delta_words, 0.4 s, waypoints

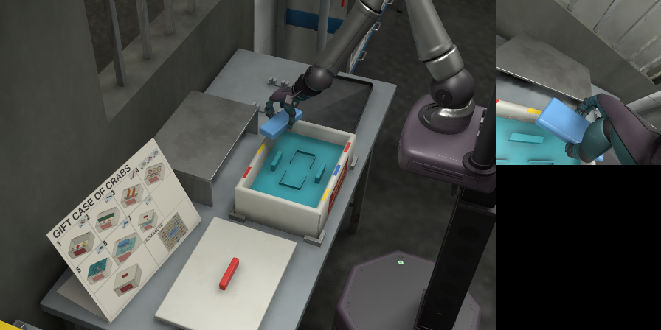R 102 1230 1508, 0 100 1, -75 -1 66, 51, tips 14 12 124, 23 78 125, 6 78 125, -10 43 56, -22 42 51. Base. Camera 1429, 0 69 73, 100 0 0

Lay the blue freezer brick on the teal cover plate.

R right 52 down 34 near 97 ccw 18 close 15t502521497i499490499m500489498r500500500l501499501 B500500500
